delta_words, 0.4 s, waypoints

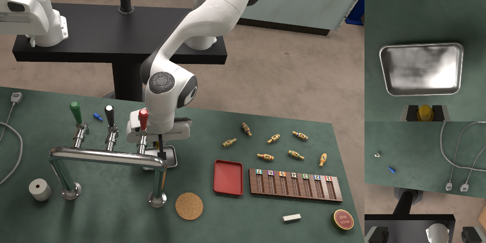R -371 557 594, 0 100 0, -100 0 -9, 80. L 18 872 506, 1 100 -8, -99 0 -14, 15. Camera 943, 9 82 56, 99 -11 0

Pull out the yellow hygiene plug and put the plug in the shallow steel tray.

R right 0 L right 4 down 17 near 3 tipaway 0 close 15
